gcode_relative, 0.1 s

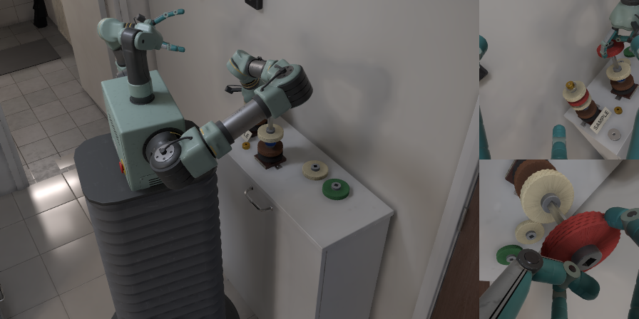R 443 113 235, 40 16 -90, 84 34 43, 79, tips 0 28 101, 50 28 146, -48 29 146. L 239 381 421, 88 -47 -7, -47 -88 1, 142, tips 0 82 147, 71 -41 147, -71 -41 147. Base. Camera -183 -1300 1307, 27 72 -64, 93 -37 -2

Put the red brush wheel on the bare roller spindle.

T1 G91 G1 X-0.7 Y-0.9 Z-2.0 A0.0 B0.0 C0.0 S63.6
